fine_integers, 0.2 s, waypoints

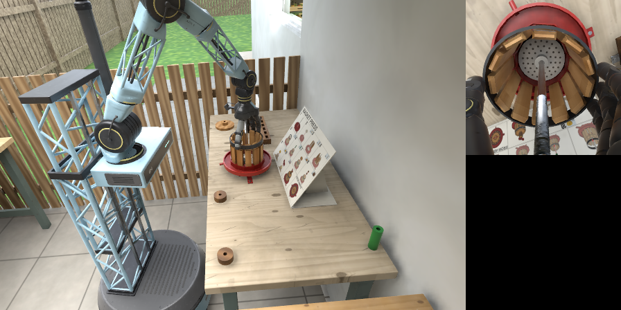R 521 278 175, 0 2 -100, 34 94 2, 152, tips 0 -94 175, 30 79 178, 0 87 180, -30 80 178. Base. Camera 641 -891 829, -14 83 -54, 99 12 -6
52109,27795,17501,5363,30950,246,15230,0,-9363,17496,3034,7943,17839,0,8655,17968,-3034,7992,17814,0,0,0

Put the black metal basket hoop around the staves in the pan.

52112,27913,16784,5348,30938,260,14205,0,-7862,18023,3034,6877,18052,0,8200,18128,-3034,6997,18018,4,-7,-2
